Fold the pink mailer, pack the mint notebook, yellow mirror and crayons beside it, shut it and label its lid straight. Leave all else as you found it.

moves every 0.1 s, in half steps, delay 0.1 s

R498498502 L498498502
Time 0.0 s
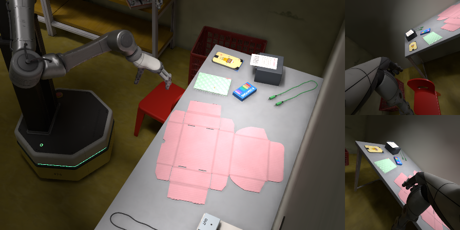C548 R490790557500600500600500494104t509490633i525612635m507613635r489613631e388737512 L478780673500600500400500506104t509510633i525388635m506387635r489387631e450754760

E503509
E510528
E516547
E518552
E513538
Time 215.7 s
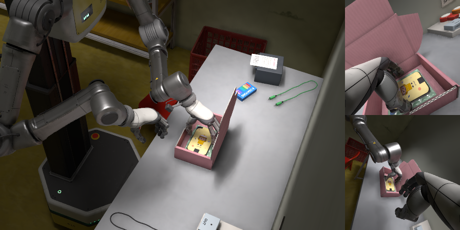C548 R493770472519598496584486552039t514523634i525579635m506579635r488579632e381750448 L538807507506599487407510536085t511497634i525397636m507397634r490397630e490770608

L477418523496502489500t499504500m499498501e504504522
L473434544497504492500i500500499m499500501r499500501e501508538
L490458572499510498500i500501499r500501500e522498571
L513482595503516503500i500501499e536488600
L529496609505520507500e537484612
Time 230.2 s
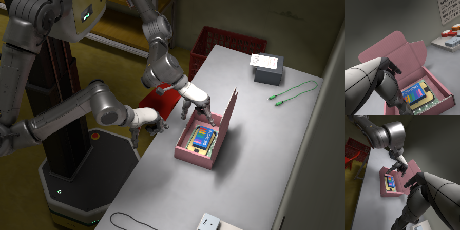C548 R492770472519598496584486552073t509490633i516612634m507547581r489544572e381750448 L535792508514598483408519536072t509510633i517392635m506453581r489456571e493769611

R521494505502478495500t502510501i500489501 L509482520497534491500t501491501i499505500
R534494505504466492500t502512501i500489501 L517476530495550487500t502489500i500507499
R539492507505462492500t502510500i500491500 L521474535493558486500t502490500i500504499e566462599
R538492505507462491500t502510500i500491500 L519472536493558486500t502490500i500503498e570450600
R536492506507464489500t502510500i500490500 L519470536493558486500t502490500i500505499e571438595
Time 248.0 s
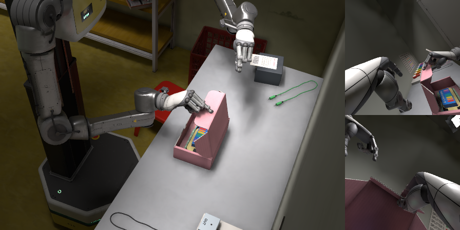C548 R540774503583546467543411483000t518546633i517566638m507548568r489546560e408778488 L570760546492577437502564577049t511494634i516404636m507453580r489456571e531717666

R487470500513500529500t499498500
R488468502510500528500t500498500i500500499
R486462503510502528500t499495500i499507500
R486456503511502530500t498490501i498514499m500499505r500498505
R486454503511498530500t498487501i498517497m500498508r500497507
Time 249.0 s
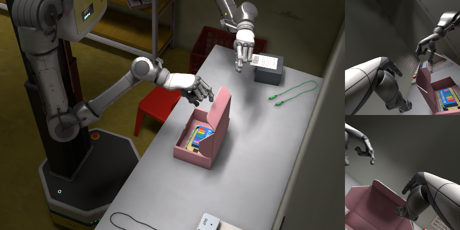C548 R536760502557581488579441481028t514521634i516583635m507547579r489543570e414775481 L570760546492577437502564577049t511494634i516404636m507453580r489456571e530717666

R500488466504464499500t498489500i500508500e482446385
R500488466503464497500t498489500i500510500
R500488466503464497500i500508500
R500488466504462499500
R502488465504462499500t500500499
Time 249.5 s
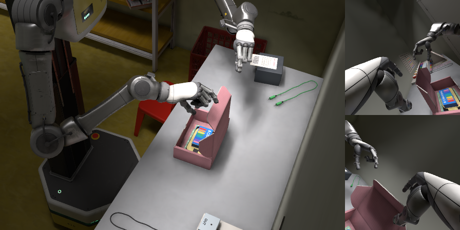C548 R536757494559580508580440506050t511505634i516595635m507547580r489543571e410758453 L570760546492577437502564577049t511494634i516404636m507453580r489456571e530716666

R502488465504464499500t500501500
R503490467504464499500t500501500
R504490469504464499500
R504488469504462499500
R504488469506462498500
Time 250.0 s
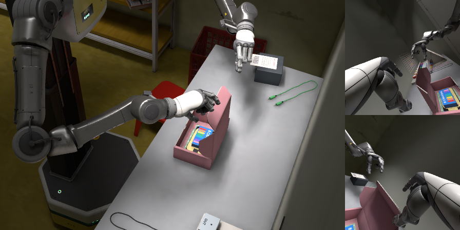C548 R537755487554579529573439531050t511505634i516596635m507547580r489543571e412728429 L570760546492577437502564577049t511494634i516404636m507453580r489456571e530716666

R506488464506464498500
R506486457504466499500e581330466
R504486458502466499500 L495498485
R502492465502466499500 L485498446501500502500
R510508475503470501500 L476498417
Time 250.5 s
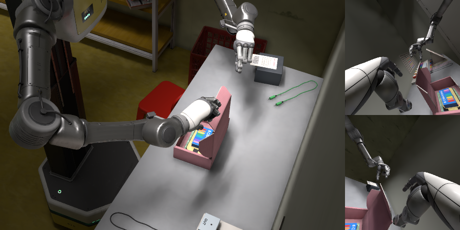C548 R539752478544577547559436550050t511505634i516596635m507547580r489543571e429692422 L569760543492577437502564577049t511494634i516404636m507453580r489456571e532717662

R526536489501480502500 L474498412501500502500
R530546500 L479496431
R520532503501496502500 L486498461500498500500
R506512506 L493496486
hold
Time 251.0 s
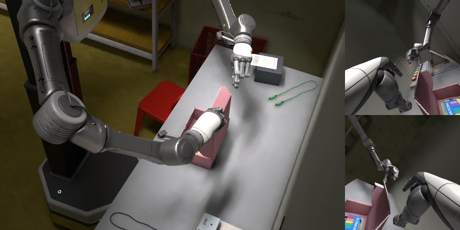C548 R545760476537576553552436556050t511505634i516596635m507547580r489543571e440695425 L565760525491577437501563578049t511494634i516404636m507453580r489456571e535719652

L494496502498500501500
R498498501 L496498501
R500500500
hold
L499498503
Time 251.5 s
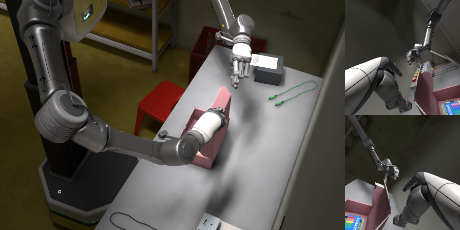C548 R545760476537577553553436556050t511505634i516596635m507547580r489543571e440695425 L564760525491577437501563577049t511494634i516404636m507453580r489456571e535720652

R498498505 L500498506
R498498507
hold
hold
hold
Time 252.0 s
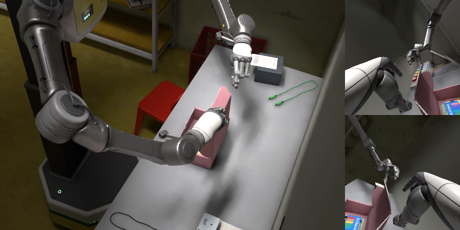C548 R545760477537577553553436556050t511505634i516596635m507547580r489543571e440696425 L565760526491577437501564577049t511494634i516404636m507453580r489456571e534720652

R494530506 L491530503
R488560515 L485560505
R490568519 L484568504
R494552519497502499500 L484552497499498498500
R491532527496508495500 L473532491501492496500
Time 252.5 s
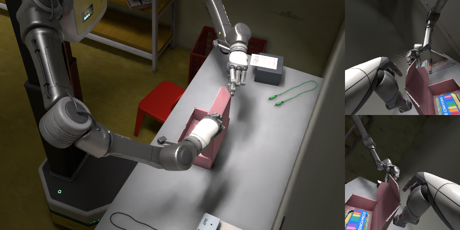C548 R543773480537577552553436556050t511505634i516596635m507547580r489543571e441704427 L562772526491577437501564577049t511494634i516404636m507453580r489456571e531729651

R484512538494516494500 L463512486501484491500
R479502542493520492500 L458502483500482489500
R477502542493516492500 L456502484498484490500
R473506531497504492500t500503500 L460508495497494492500
R470512522502494493500e492510501 L464514507494506496500
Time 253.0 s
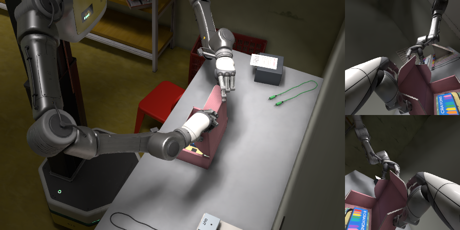C548 R539775488547577543555436554053t511503634i516596635m507547580r489543571e429715426 L553775522504577437497564577052t511497633i516404636m507453580r489456571e524738654

R466516519504488494500t501505500e504498501 L464516513493514498500t501496501
R464516519504484494500e503500501 L463518516491514499500
R461520516504484494500t501505500e503504503 L462520518493514498500t501495501
R457526516503486497500 L459526517494514500500
R459526515503488497500 L459528517496514499500
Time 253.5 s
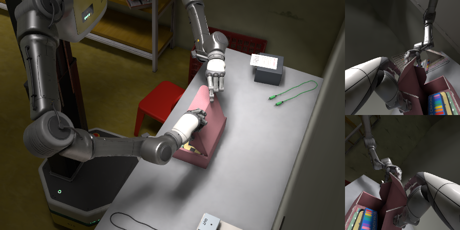C548 R530780492545573551545432558049t511506633i516596635m507547580r489543571e428715426 L544780526498574432507568573050t511495634i516404636m507453580r489456571e519743657

R461528514503488497500t500503501 L462530518496512499500t501496500
R467530514504490499500 L468530516498510501500
R471532513 L471532513498506501500
R474532511500496500500 L472532512498504501500
R472532512 L472530512
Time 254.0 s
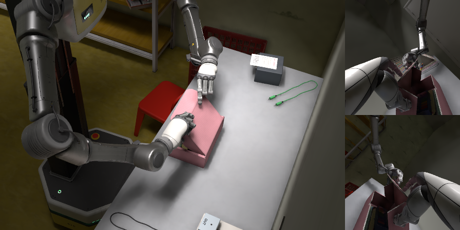C548 R521789495543572555540431560048t511507634i516596635m507547580r489543571e426719427 L536789530494572431512569571048t511493634i516404636m507453580r489456571e514748659

R472530512500498500500 L473532514498502501500t500499500
R474528511502498499500t500501500 L475530513
R484518508 L484518508500502500500
hold
Rt500501500 L498500501
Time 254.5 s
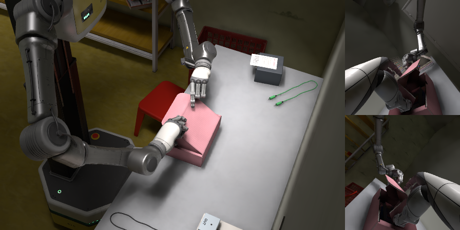C548 R517794496542572556539430560048t511507634i516596635m507547580r489543571e424723429 L531794532493572431513569571048t511493634i516404636m507453580r489456571e510751660

Rt500500499 Lt500500499
R497494499t500499500i500498500 L499494503
R493470488t500498500i500494500 L509470514
R490446478498502501500i500491500 L522444520502500499500
R494442483494512506500i500490500 L549440501509504497500t500500501
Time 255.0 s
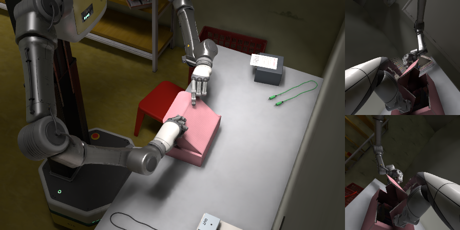C548 R516789494542572555539431561048t511505634i516591635m507547580r489543571e422718426 L533789534493573432513569571049t511493633i516404636m507453580r489456571e513747663

R501454496492522514500t500506500i500496500 L571450472519510493500
R503462503491528516500t501513500i501493500m500500498r500501498 L585456454524512491500
R505464502489530517500t501514499i501492499m500500497r500501497 L586462450526510490500e587404413
R502462506487530517500t501512499i501490499m500500497 L576478447526510490500
R501460508487530517500t501511499i501490499m500500497r500500498 L566500442526508490500
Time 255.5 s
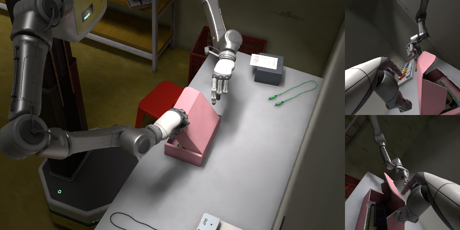C548 R517779493542583538562444554027t514519633i517578635m507547577r489544568e409718425 L554780523492585448525552582049t511494634i516404636m507453580r489456571e535724644

R503460508487530517500t499496501i499502501m500500503r500499503 L556526437527506492500
R504462505488532515500t499496501i499504501e469580539 L546546434527506492500
R509466507490532514500t500499501r500500503e488582543 L535564438525506493500
R513470512492532514500t501511498i501491498m500501500r500501500 L521574446524506496500
R518474521494534513500t502523495i503479495m500500497r500500497 L503580461520506497500
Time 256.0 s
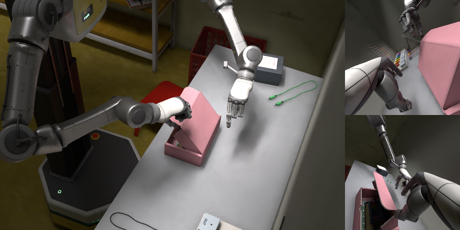C548 R519771493536591519583459538023t514523634i517577635m507547580r489543571e402737434 L566794508494595469533531589049t511494634i516404636m507453580r489456571e537720611

R523478528497534510500t500501500i500502500m500500501r500500501 L490576474515506499500
R526482535501536508500t499493502r500500501 L489554487509504501500
R530486542503536508500m500500502r500500502 L492528495
R533488543502536506500i499504501 L494510500502500499500
R533488543502536506500
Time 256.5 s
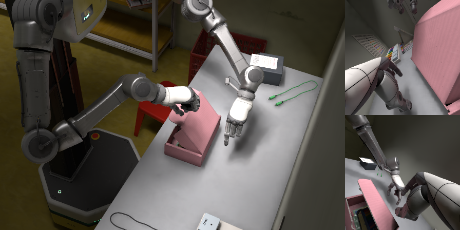C548 R526767501533594510594466509023t514524634i517578635m507547580r489543571e414756450 L565806503492597477536525590049t511494634i516404636m507453580r489456571e529728595

R533488543504536505500t500499500
R533488543504536505500
R530490542504534505500
R527490539502530506500
R519492529501520504500
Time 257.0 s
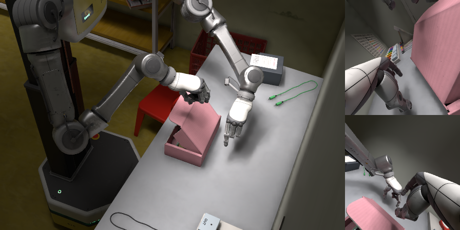C548 R533764510530595504593472478024t514523634i516579636m507547580r489543571e431766469 L565806503492597477536524590049t511494634i516404636m507453580r489456571e529728595

R511494517501510502500
hold
hold
hold
hold
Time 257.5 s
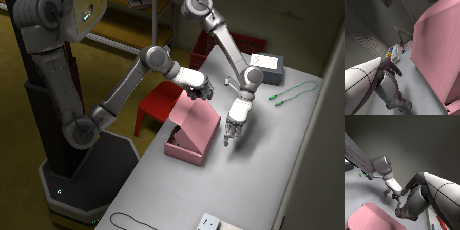C548 R535764512529596503593473474024t514523634i516579636m507547580r489543571e435767472 L565806503492597477536524590049t511494634i516404636m507453580r489456571e529728595

hold
hold
L495496504
L493494505
hold
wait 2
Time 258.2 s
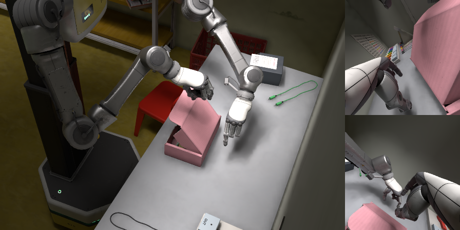C548 R535764512529596503593473474024t514523634i516579636m507547580r489543571e435767472 L564806503492597477536524590049t511494634i516404636m507453580r489456571e530727596

R484512508500502500500 L482506509
R469526514 L464512513500502500500
R461532516499502498500 L457514516
R461530516499502498500e462512507 L459512515499502498500
R461530516500504500500e464512507 L458516513500504500500
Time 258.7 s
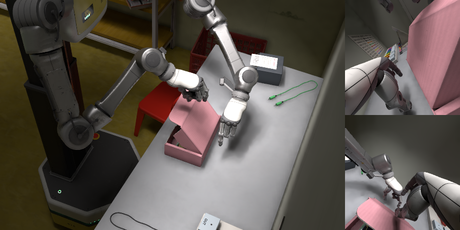C548 R529769514530595503592472473024t514523634i516579636m507547580r489543571e426770475 L558809505492597477536524590049t511494634i516404636m507453580r489456571e532727603

R464532513 L462516512
R474530510 L474510510
R486528507
R491526505
R493528505
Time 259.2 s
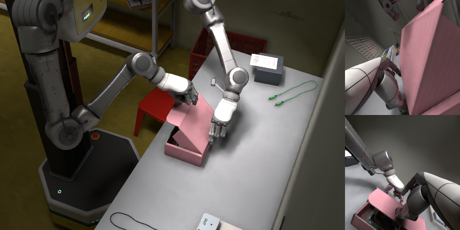C548 R523777517529596502592472472023t514524634i516579636m507547580r489543571e419773476 L552812508492597477538524589049t511494634i516404636m507453580r489456571e532728606

R496530501t500499500
R502530499
R506530498
R507532495
R511528494499500496500e496498495
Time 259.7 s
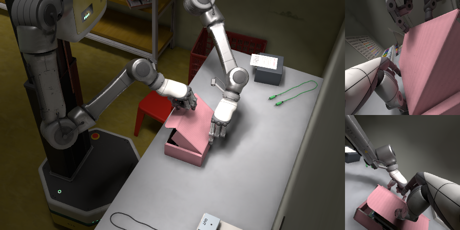C548 R523785517529596502592473472027t513520634i516579636m507547580r489543571e415774477 L552812508492597477538524589049t511494634i516404636m507453580r489456571e532728606

R516524492497500492500t501504500
R520520491497500492500t501506499
R518522491497500492500t501508499
R509522495497500491500
R498524501496500489500t501508500
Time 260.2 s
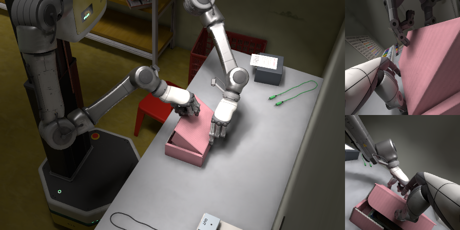C548 R527790515533594501591468472027t513519634i516579636m507547580r489543571e413774477 L552812507492597477537524590049t511494634i516404636m507453580r489456571e532728606

R491524503496500489500t501508500 L496498501t500501500
R489524504498500488500t501507500
R489524504497500486500t501506499
R487524505496500482500
R485524505494500483500e465506515 Lt500497500i501503500
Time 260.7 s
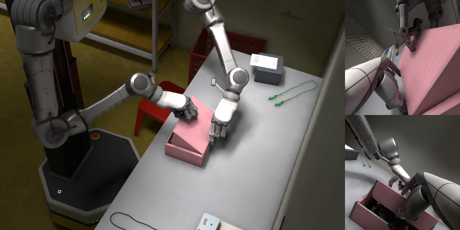C548 R525796516543590498587458473024t514524634i516579636m507547580r489543571e404776481 L552812507492597477538524590050t511495634i516404636m507453580r489456571e532728606

R485524505495500485500e469504514 Lt500493500i501507500m500500497r500500497
R491516503i500498500 Lt500490500i501510500
R494506502501500496500i500496499m499499500 Lt500494500i501506500m500500496r500500497
Lt500499500i501501500m500500497r500500497
R500500500499500498500i500494499m500499499 Lt499503500i501498500m500500497r500500497
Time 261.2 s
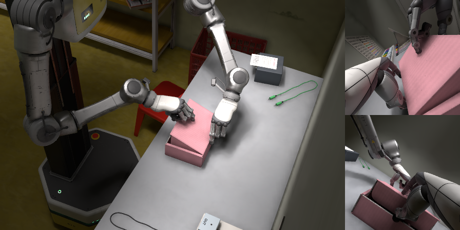C548 R522800516550586496583450474025t514523634i516582636m506547581r489543571e399776483 L552812507492597477538524589038t513486634i516411635m507453576r489456568e532728606

Ri500495499m500500499 Lt499504500i501497500m500500497r500499498
Rt501509499i501492499m500500497r500500498 Lt499504500i500497500m500500499
Rt501508499m500500496r500500497 Li500497500m500500501r500500501
R496500501501500502500t500505499i500495499m500500498r500500498 Lt499502500m500500502
R489498506503500509500t500501500i500499500m500500502r500500501 Lt499503500i500496500m500500503r500500503
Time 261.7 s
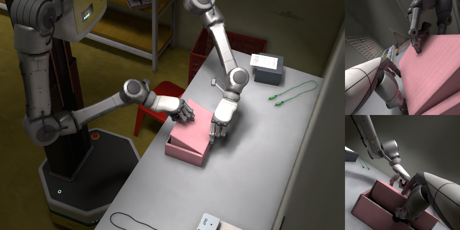C548 R523800516551586495583450474024t514523634i516581635m506547577r489543569e399776483 L552812507492597477538524589044t512491634i516408635m507453574r489456566e532728606

R480496509505500515500t500499500i500501500r500500502 L498498501499502498500t499504500i500495500m500500504r500500504
R474496511504500518500i500499500r500500502 Lt499504500m500500505r500501504
R476500511505500519500i501500500m500500501 Li501497500
R486506507506500521500t500506499i501493499 Lr500500501
R493514505506500521500t500508499i501490499m500500498r500500498
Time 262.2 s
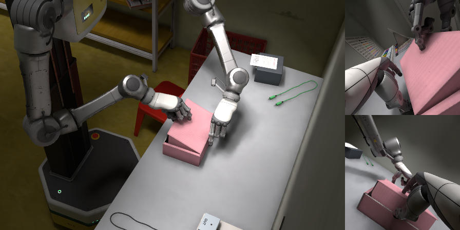C548 R517800518538592499589463472029t514523634i516589635m506547580r489543571e401776482 L552812507492597477539524589052t511496634i516402635m507453580r489457571e532728606

R497516503506500521500t500506499m500500497r500500497
R499516503505500519500t500504500 L499498503500502500500
R499516503504500518500i501493500m500500498r500501498
R501516502505500515500t500505499i501491499m500500498r500501498e526496490
R501510502t500507498i501490499m500500497r500501497
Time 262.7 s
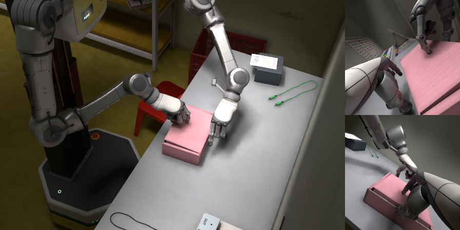C548 R517804519522597504594480471021t515528634i516583635m506547576r489544568e407776481 L552812507492597477539524589052t511496634i517402635m507453580r489456571e532728606

Rt500504499i501493499m500500497
Rt500504500m501500497r500501497
Rt500502500i500497500m501501497
Rt500501500i500498500m500500499r500500499
Rt499500500i500499500m500500501r500499501
